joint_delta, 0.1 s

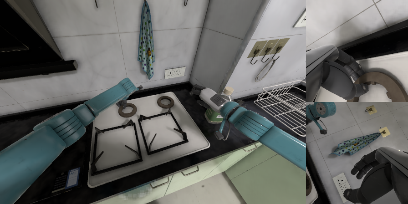R joints 32 58 -35 125 5 -26 32, 560 -198 185, 78 14 -62, 44 58 68, 34, tips 15 22 124, 24 71 125, 6 72 125. L joints 74 10 -65 51 21 -89 92, 669 196 20, 1 0 -100, -58 -81 0, 15, tips 15 -30 124, 23 -60 126, 6 -60 125. Torso joints 258. Base. Head 0 43. Camera 171 0 518, 73 0 -68, 0 -100 0

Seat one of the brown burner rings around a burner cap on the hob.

R500500500500500500500499t500501500i500500500m500500500 L511506481507520496508485t502476491i498513495m499509496 B500500500
